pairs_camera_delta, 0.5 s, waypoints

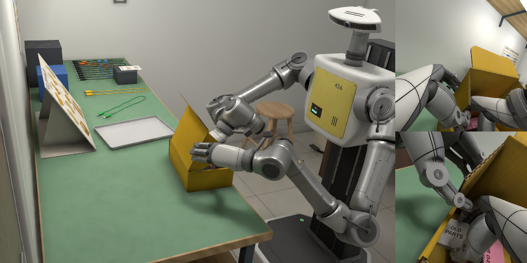R 27 138 1239, -6 94 33, -93 7 -36, 61, tips 12 12 134, 25 86 135, 7 92 136, -11 86 132. L 30 66 1166, -43 8 90, 89 22 41, 51, tips 14 -23 133, 26 -89 135, 7 -91 135, -11 -86 131. Base. Camera 1510, 7 -89 -44

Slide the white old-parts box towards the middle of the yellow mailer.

R: position x=-5 y=-9 z=+15 rotation rx=+3.3 ry=-0.1 rz=+0.6 grip=-15 thumb thumb_x=+0 thumb_y=+21 thumb_z=-3 index index_x=+0 index_y=-6 index_z=-1 middle middle_x=+0 middle_y=-14 middle_z=-2 ring ring_x=+0 ring_y=-3 ring_z=+0 | L: position x=+0 y=+1 z=+0 rotation rx=+0.0 ry=+0.2 rz=-0.1 grip=-15 thumb thumb_x=-5 thumb_y=-12 thumb_z=-2 index index_x=-2 index_y=+14 index_z=-2 middle middle_x=+0 middle_y=+7 middle_z=-2 ring ring_x=+0 ring_y=+2 ring_z=+0 | base forward=+0 left=+0 turn_left=+0.0
